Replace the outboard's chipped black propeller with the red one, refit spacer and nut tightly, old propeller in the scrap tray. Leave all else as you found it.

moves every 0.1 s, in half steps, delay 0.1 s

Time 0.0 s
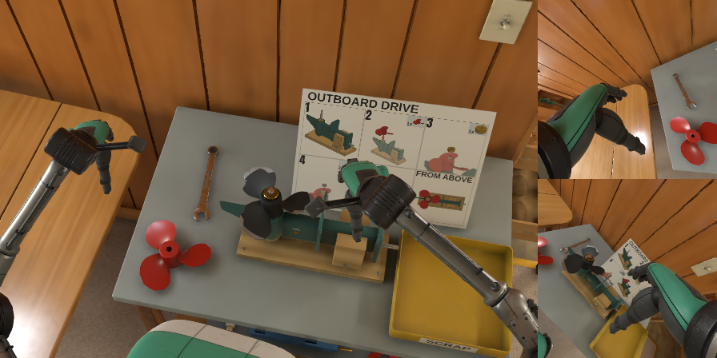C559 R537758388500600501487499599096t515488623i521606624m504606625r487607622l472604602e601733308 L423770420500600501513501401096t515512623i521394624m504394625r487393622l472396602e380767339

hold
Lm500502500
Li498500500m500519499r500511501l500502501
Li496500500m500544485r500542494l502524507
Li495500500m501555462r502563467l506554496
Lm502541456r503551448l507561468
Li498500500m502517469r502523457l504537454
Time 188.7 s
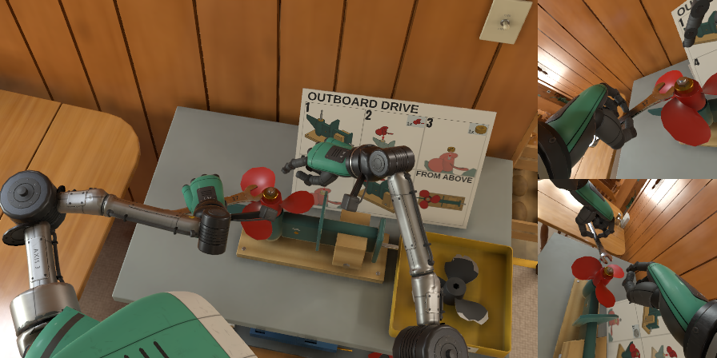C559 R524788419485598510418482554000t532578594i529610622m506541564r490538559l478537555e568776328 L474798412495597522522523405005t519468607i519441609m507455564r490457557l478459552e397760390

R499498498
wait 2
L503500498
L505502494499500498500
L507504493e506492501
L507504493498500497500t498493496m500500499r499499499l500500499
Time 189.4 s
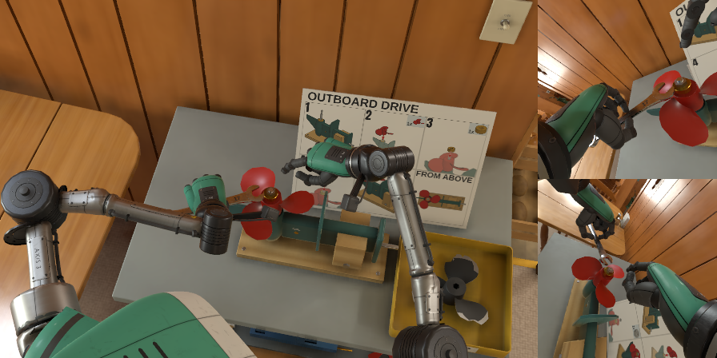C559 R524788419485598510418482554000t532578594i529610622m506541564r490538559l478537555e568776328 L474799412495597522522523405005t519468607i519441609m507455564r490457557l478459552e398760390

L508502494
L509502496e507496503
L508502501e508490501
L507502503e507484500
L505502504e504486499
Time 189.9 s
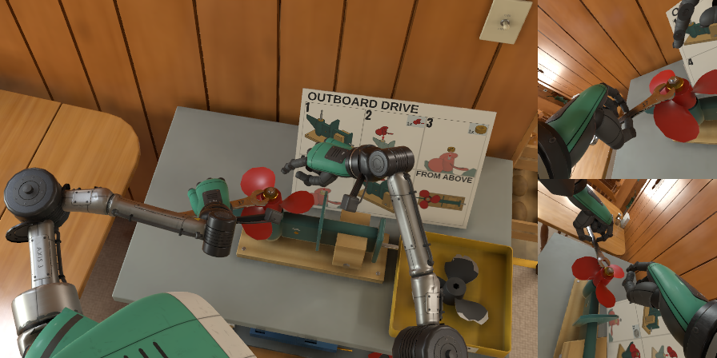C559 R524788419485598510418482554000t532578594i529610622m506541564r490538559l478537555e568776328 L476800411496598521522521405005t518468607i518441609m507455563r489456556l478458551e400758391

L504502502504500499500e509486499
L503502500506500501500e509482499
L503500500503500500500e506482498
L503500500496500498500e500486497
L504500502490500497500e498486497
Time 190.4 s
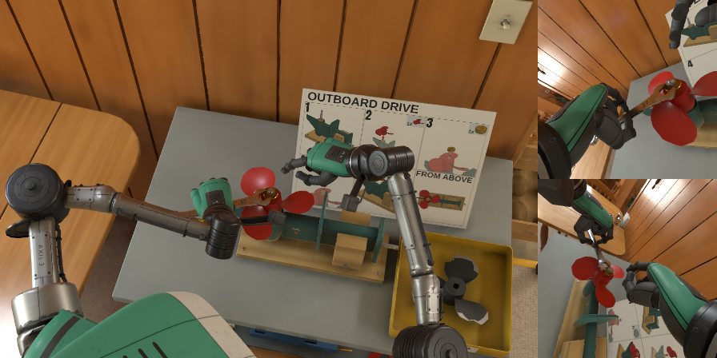C559 R524788419485598510418482554000t532578594i529610622m506541564r490538559l478537555e568776328 L478801412496597523523524405005t518468607i518441609m507455563r489456556l478459551e401754390

L502498503490500497500
L504496502497500500500
L506498501504500502500
L502498499500500500500
L500500500500500500500
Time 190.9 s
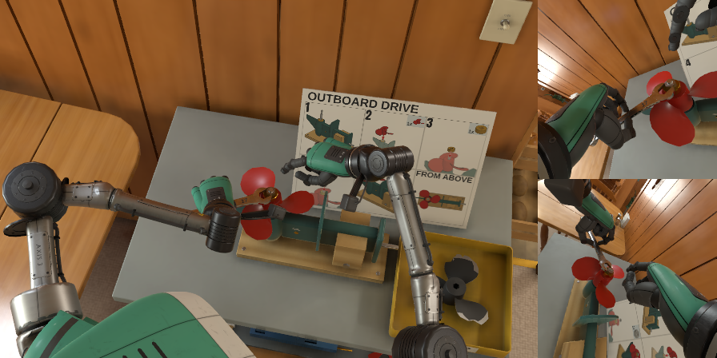C559 R524788419485598510418482554000t532578594i529610622m506541564r490538559l478537555e568776328 L478801412497598520523520405005t517468607i518441609m507455563r489456556l478459551e401752390

hold
hold
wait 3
L499498498500498500500
L500498493498494501500e510488500
L500498493497492500500e512486499
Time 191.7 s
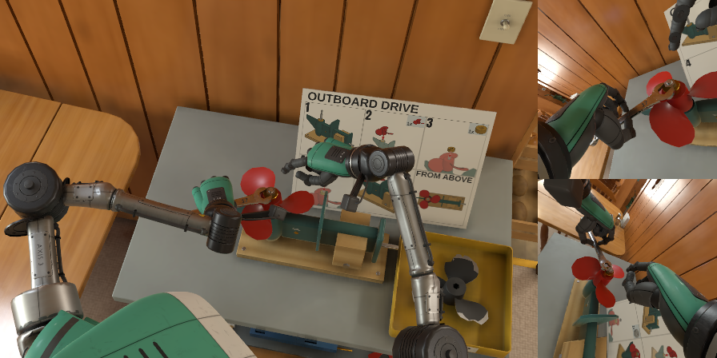C559 R524788419485598510418482554000t532578594i529610622m506541564r490538559l478537555e568776328 L478801412497598520523520405005t517468607i518441609m507455563r489456556l478459551e401752390

L502496496e506482498
L503498500503498500500e506480498
L503500500507500503500t501494497e513484498
L504496502510500503500e513482498
L506498501511500505500
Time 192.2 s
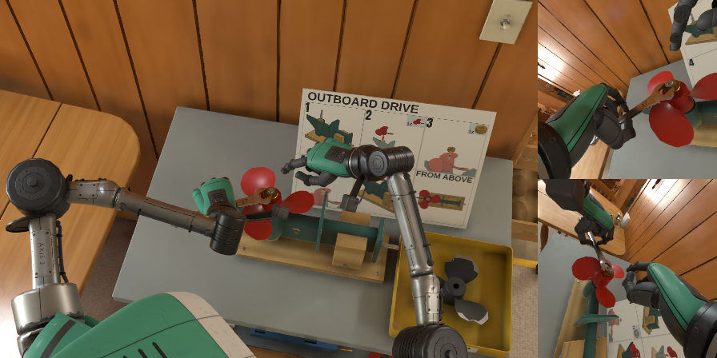C559 R524788419485598510418482554000t532578594i529610622m506541564r490538559l478537555e568776328 L479801411496598521527521406005t517468607i518441609m507455563r489456556l478459551e404748390

L506498501e516486499
R500500500 L500498500500500500500
L500498500500500500500e494504502
hold
hold
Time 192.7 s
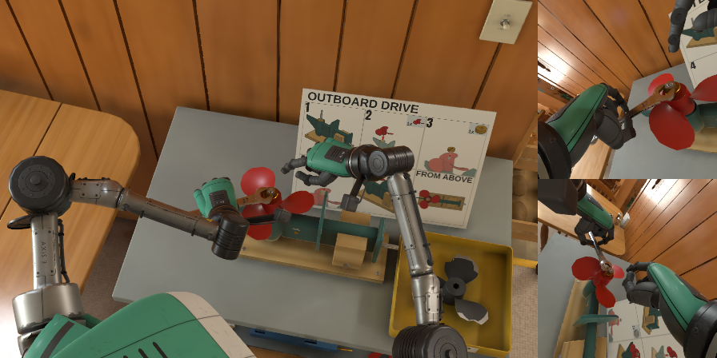C559 R524788419485598510418482554000t532578594i529610622m506541564r490538559l478537555e568776328 L479800412494597525526526407005t517467606i519441609m507455563r489456556l478459551e405746390

L502498499500500500500
L500498500
R502498499
L498500504500506500500
L496498508500512500500
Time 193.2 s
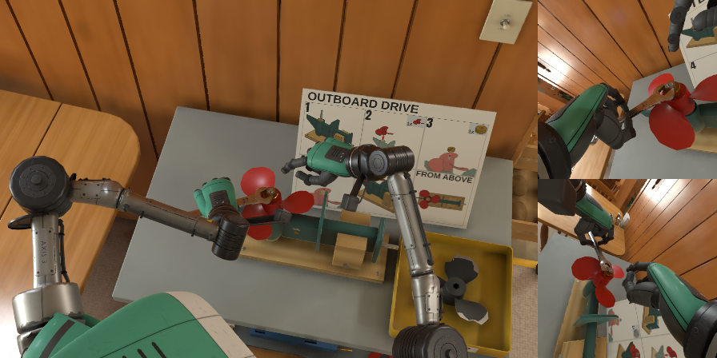C559 R524788419485598510418482554000t532578594i529610622m506541564r490538559l478537555e568775327 L479801412494597525526526407005t517467606i519441609m507455563r489456556l478459551e405747390

L494498509497514500500
L497498507
hold
L504500502497500500500
L506500501496500498500
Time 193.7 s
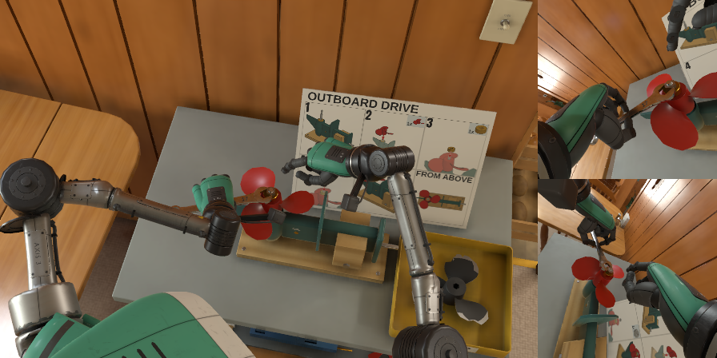C559 R524788419485598510418482554000t532578594i529610622m506541564r490538559l478537555e568775327 L478800414496597524519524405005t517468607i519441609m507455563r489456556l478459551e401747389

L504498502494500499500
L503498500494500499500
L503498500499498498500
L506498501503498500500
L507498503504502502500
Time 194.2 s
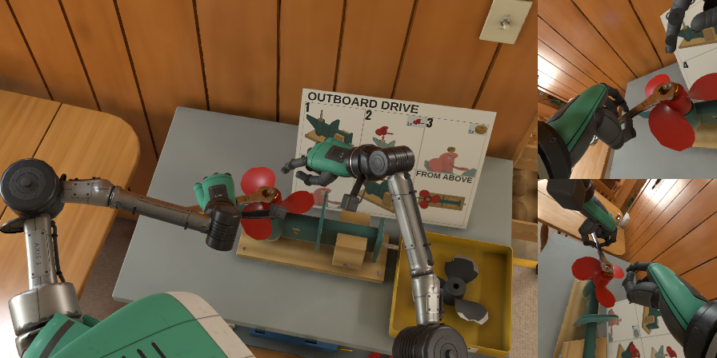C559 R524788419485598510418482554000t532578594i529610622m506541564r490538559l478537555e568775327 L479801414498598521520521404005t517468607i519441609m507455563r489456556l478459551e401748389

L505500504
L504498502500500500500
L506498501500496500500
L506498501500498500500
hold
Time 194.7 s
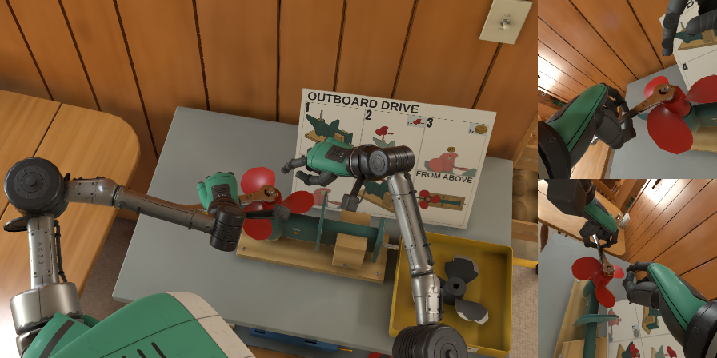C559 R524788419485598510418482554000t532578594i529610622m506541564r490538559l478537555e568775327 L481801415496597522520523405005t517468607i519441609m507455563r489456556l478459551e403747389

L501498502500502500500
hold
hold
R498502497
R489514484
R482526471
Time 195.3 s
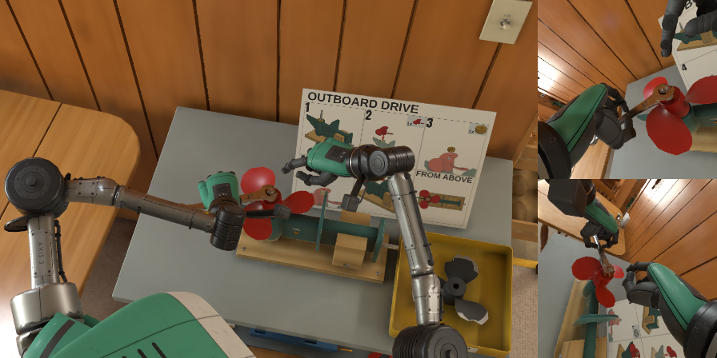C559 R524788418485598510418482554000t532578594i529610622m506541564r490538559l478537555e568776327 L481800415497597522519523404005t517468607i519441609m507455563r489456556l478459551e403748389

R480534465
R480536468
R487534478
R493526490
R498520497
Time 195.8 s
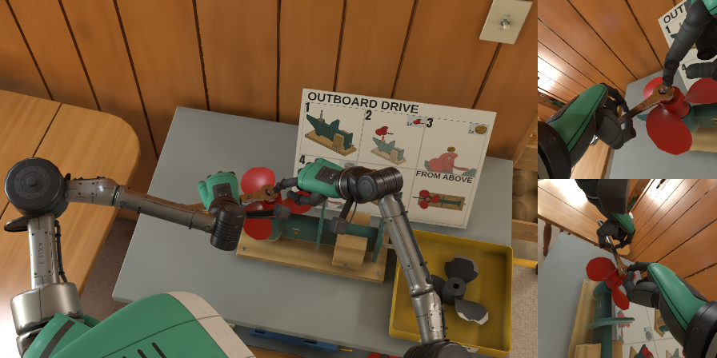C559 R520796411486598510418482554000t532578594i529610622m506541564r490538559l478537555e572782322 L481800415497597522519523404005t517468607i519441609m507455563r489456556l478459551e403748389

R499514498
R500512497
R502512499
R503514498
R502516499
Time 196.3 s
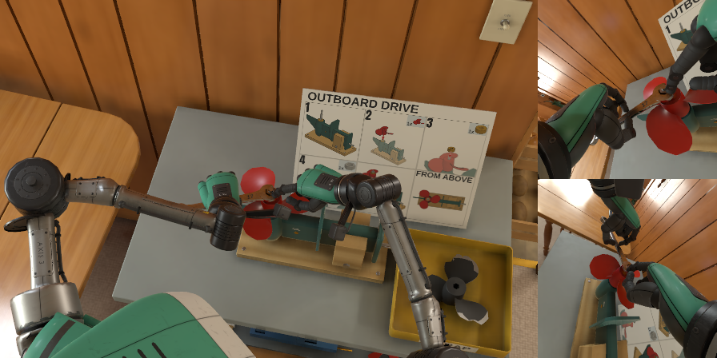C559 R519800411485598510418482554000t532578594i529611621m506541564r490538559l478537555e572784320 L481800415497597522519523404005t517468607i519441609m507455563r489456556l478459551e403747389

R502514499 L500500500
R500514500i500496501
Ri500495502
Ri500493502
Ri500494502
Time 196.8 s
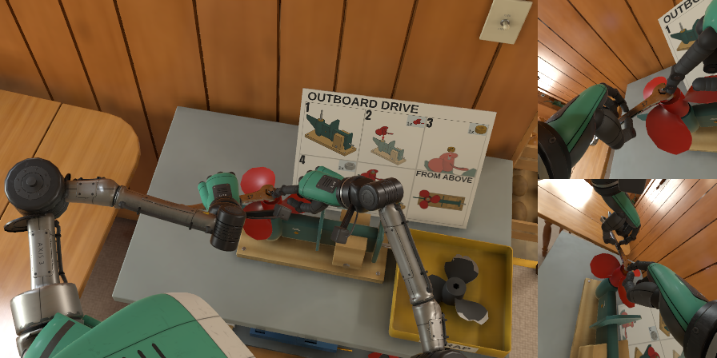C559 R520801411483598511418480554000t532578594i529614619m506541564r490538559l478537555e572785319 L481801415497597523519523404005t517468607i519441609m507455563r489456556l478459551e403748389

Ri500493503
Ri500494503
R500504500i499493503
R498498501i499491503
R498490501i499490504
R500486500i499491503
hold
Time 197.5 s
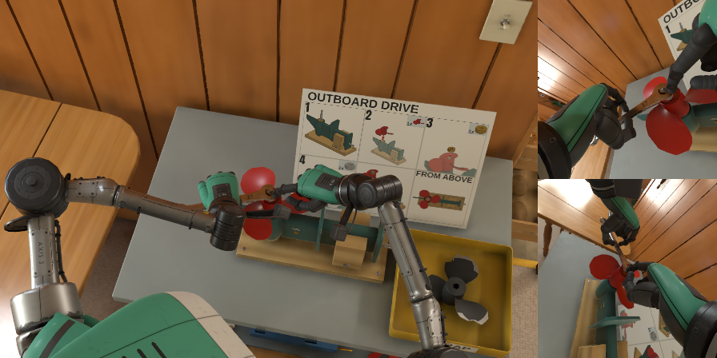C559 R520799411484598510418481554000t532578594i529608622m506541564r490538559l478537555e572785320 L481801415497597522519523404005t517468607i519441609m507455563r489456556l478459551e403748389

Ri500497501
R499498498i501504499
Ri501506498
hold
R500498500i500503499
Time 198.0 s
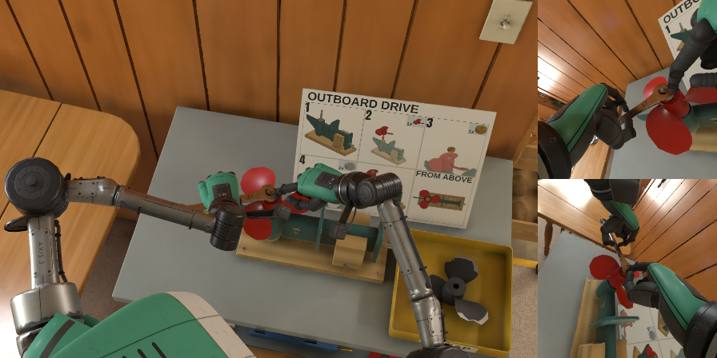C559 R520798411485598510418482554000t532578594i529608622m506541564r490538559l478537555e572784321 L481801415497597522519523404005t517468607i519441609m507455563r489456556l478459551e403748389

R498498501
R497502500
R499508498
R502512499
R502512499
R502512499
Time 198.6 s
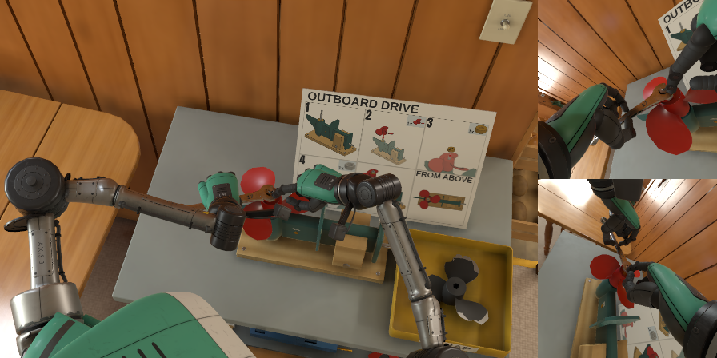C559 R519800411485598510418482554000t532578594i529611621m506541564r490538559l478537555e572784320 L481801415497597522519523404005t517468607i519441609m507455563r489456556l478459551e403748389

R502516499
R502516499i500497501
hold
Ri499494502
hold
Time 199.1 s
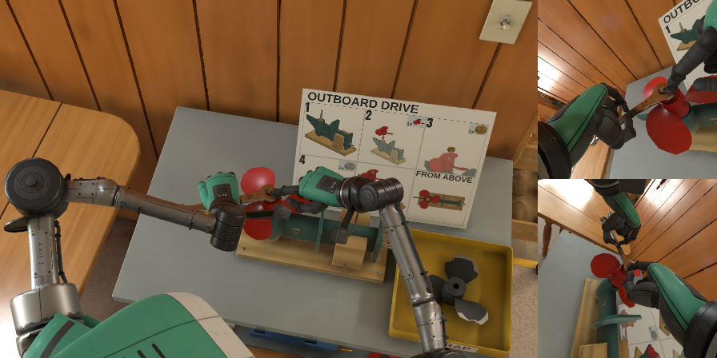C559 R520801410484598511418480554000t532578594i529614620m506541564r490538559l478537555e572786319 L481801415497597523519523404005t517468607i519441609m507455563r489456556l478459551e403748389

hold
R500512500 Lt501497499i501505497
R500514500 L500500500497498500500t499500500i500501500
L501504502489494498500t500501500i500499500
Ri500493503 L498508501480490499500t500502500i500498500
Ri499490504 L482510498476492497500t501503500i500497499
Ri500492504 L463510492475496496500t500503500i500497500
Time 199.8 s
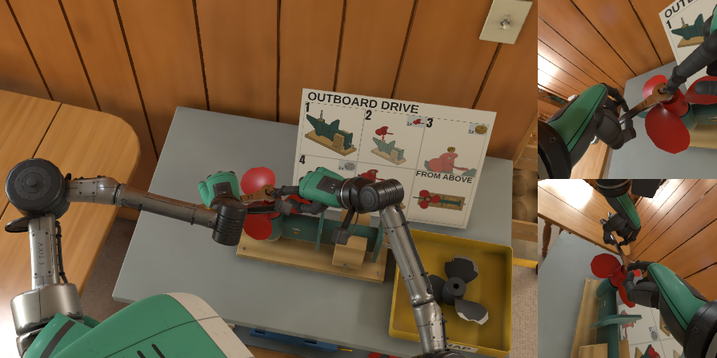C559 R520801410483598512418480554000t532578594i529614619m506541564r490538559l478537555e573786319 L481801414497599515522516404007t517469607i519439609m507455563r489456556l478459551e403748390

Ri499491504 L448506488482498495500t500504500i499493499m500501504r500502503l501501503
Ri499489504 L448502488t499502500i498494499m500502507r500501503l500501503e444502483
Ri499489504 L465500492i499496499m500502507r500502506l501502506
Ri499488504 Li500500499m499500506r500501503l500501504
Ri499488504 Li500502500m499499504r500500502l501500502
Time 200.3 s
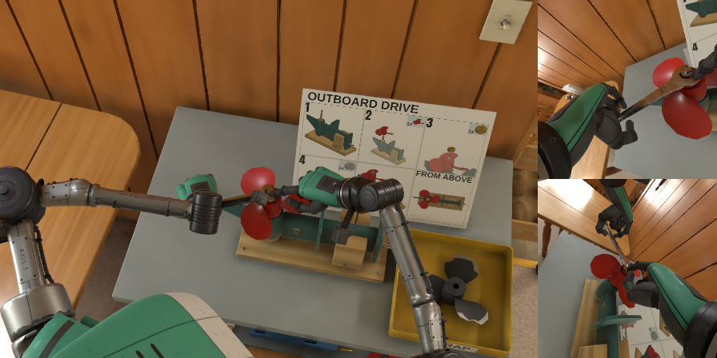C559 R520800410483598512418479554000t532578594i529613620m506541564r490538559l478537555e572786319 L470803411499600504525504403014t517473607i517431608m507457569r490458560l478460554e392750386

Ri499487505 Li500502500m500499503r500500502l501500502
hold
Ri499486505 Lm500500501r500500502l500500502
Ri499486504 L500500503r500500502l500500502
Ri499486504 L501500504
R503516500i499486504 L501500504r500501501
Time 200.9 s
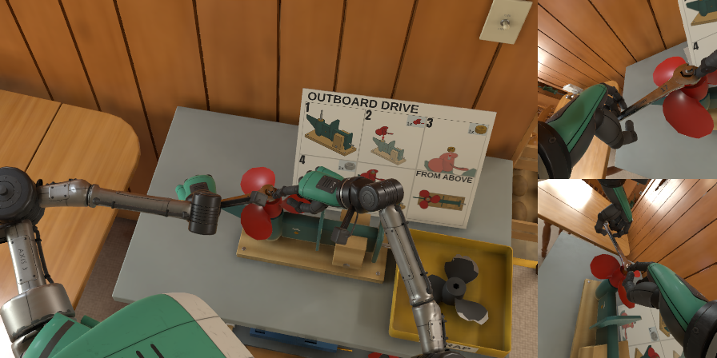C559 R520800410483598512418479554000t532578594i529612621m506541564r490538559l478537555e572786319 L470803411499600503525504403013t517473607i517433608m506457574r490459564l478461559e392750386

Lr500501501
Ri499486504
Ri499485504
L501500504500504500500
Ri498484504 L498500511500508500500
Ri498484505 L497500520500514500500
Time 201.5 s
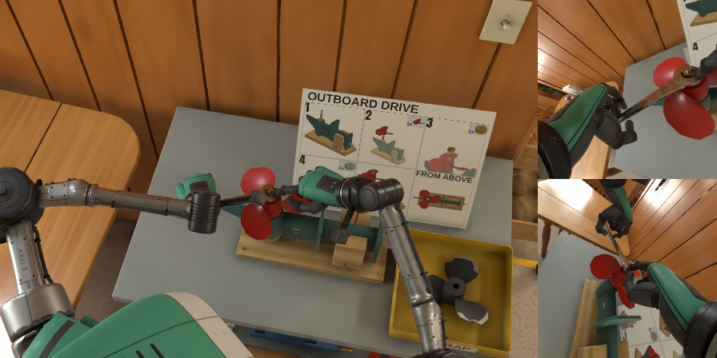C559 R520800411483598512418479554000t532578594i529612620m506541564r490538559l478537555e572786319 L470803412499600504523504403013t517473607i517433608m506457574r490460566l478461560e391750386

R502516499i498483505 L496500525500520500500
R500516497 L496500529500526500500
R500516497 L498502536500530500500t501500499
R500516497i498483505 L499502540500534500500
R500516497 L500500542499534498500t501498499
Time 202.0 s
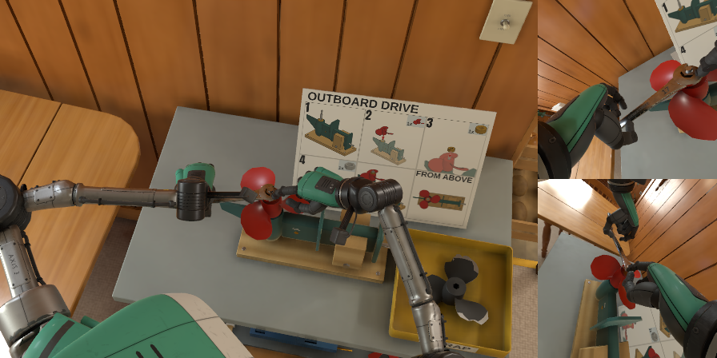C559 R519800410483598512418479554000t532578594i529611621m506541564r490538559l478537555e572786319 L469803419499600504502504400014t517474607i517433608m506457574r490460566l478461560e385752384

R500518497 L502500535500526497500t500498499
R502518499 L503500522502514499500
Lt499496498
Ri500482505
Lt499495497
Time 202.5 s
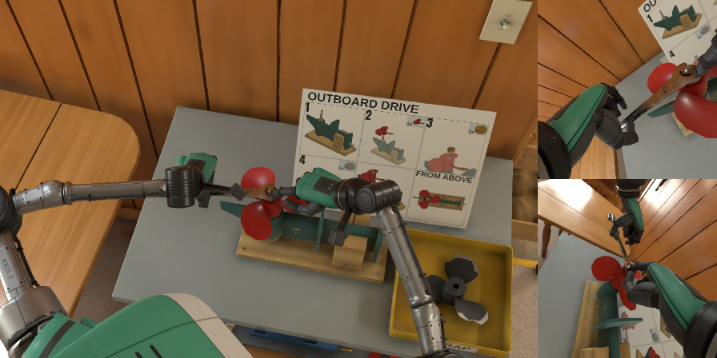C559 R518800410483598512419479554000t532578594i528611621m506541564r490538559l478537555e573786319 L469803424500600504486504401015t518475608i517433608m506457574r490460566l478461560e381754382

L502500510500504500500
R502518499 L505500521499512498500t499494497
L506500530499520498500t500494497
R502518499 L506500533500522500500
R502518499i499482504 L509500533500522500500t500493496
R500518500 L511500534500522500500
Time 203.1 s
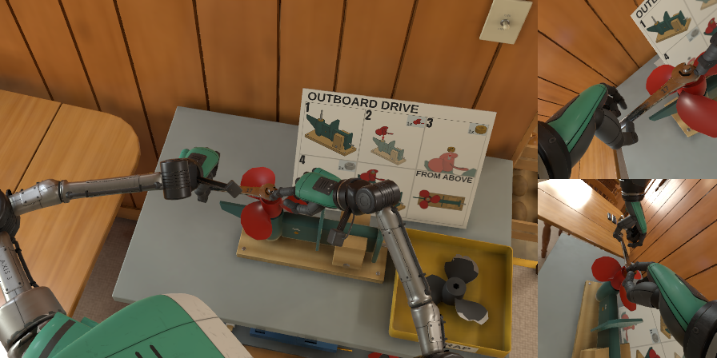C559 R518800409483598512419479554000t532578594i529609622m506541564r490538559l478537555e573786319 L470803427501600504474504403015t517475607i517433608m506457574r490460566l478461560e380755381

L509500530499518498500t500492496
Ri498485503 Lt500492496
R504520502 Lt500491496
L504498509502500499500
hold
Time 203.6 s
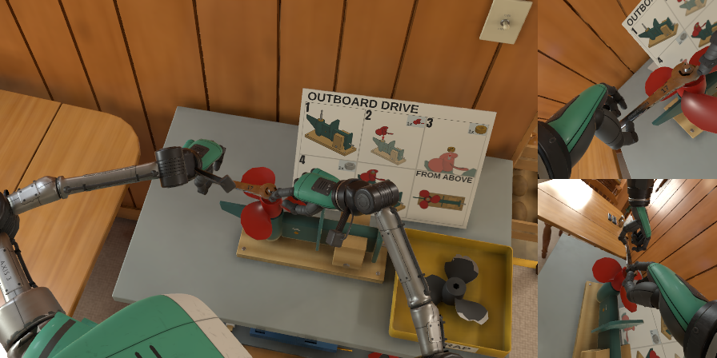C559 R517800409483598512418479554000t532578594i529608622m506541564r490538559l478537555e573786319 L471803431501600503463503407015t517475607i517433608m506457574r490460566l478461560e379756381

Ri498485504 Lt500491495
Ri498487504 L505500511500502500500
Ri498486504 L506500515500506500500
Ri498487504 L506498515500506500500t500491496e504492502
Re502494503
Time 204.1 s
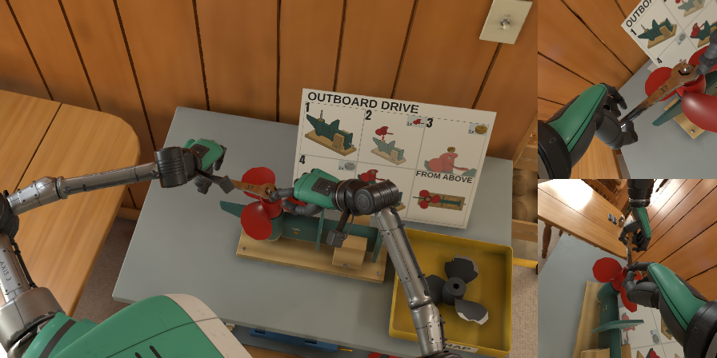C559 R517800409483598512418479554000t532578594i529608622m506541564r490538559l478537555e573786319 L471803432501600504461504408014t517474606i517433608m506457574r490460566l478461560e379756381

hold
Ri499487504
Ri498487503
R502520503i498488503
L503500508500494500500
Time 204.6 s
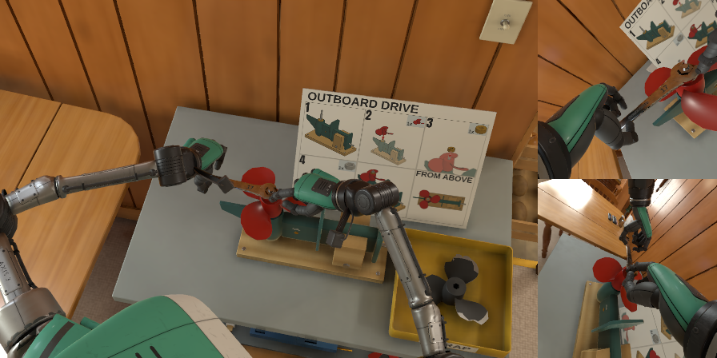C559 R517800409483598512418479554000t532578594i529609622m506541564r490538559l478537555e573786319 L471803432501600504459504409015t518475607i517433608m506457574r490460566l478461560e379755381

L499500498500486500500t499490496
Ri498489503 L505498489500482500500
Ri498489503 L513496484500482500500
R504518502 L527496483506486498500
Ri497490503 L542500483514492495500t501498499
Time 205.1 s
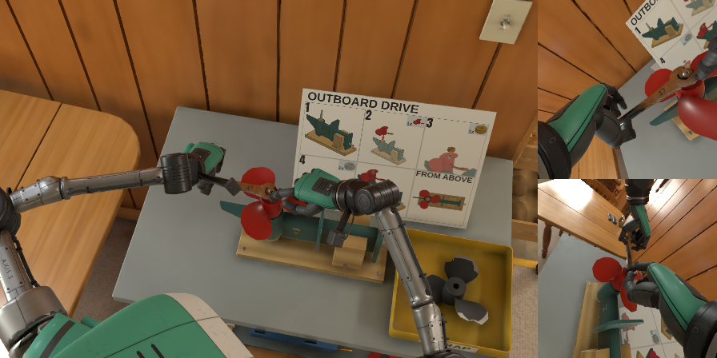C559 R518800409483598512418479554000t532578594i530608622m506541564r490538559l478537555e573786319 L472802429501600505470505405007t516466604i517433608m506457574r490460566l478461560e380754382

L544502486521498492500t501502501
L539500490524500493500t501504502
Ri497490503 L525500494518500495500t501505503
Lt501505503
Ri497490503 L503504500502500499500t501505502
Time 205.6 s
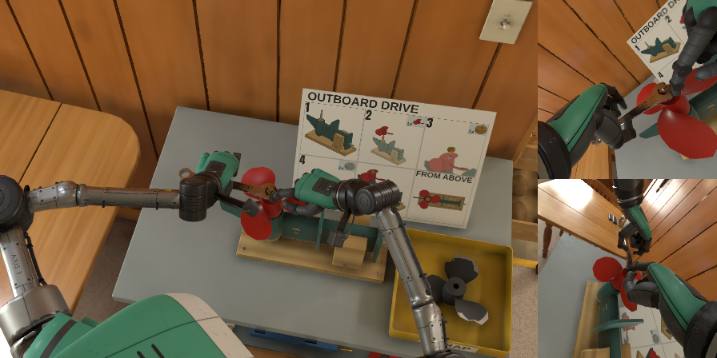C559 R518800409483598512418479553000t532578594i530609622m506541564r490538559l478537555e573786319 L481801426506597522473522406009t517469605i517433608m506457574r490460566l478461560e386754385

L501504502t501505502
Ri496491502
L501502504t500495500i501505500
L501504504498500501500
Li500505500
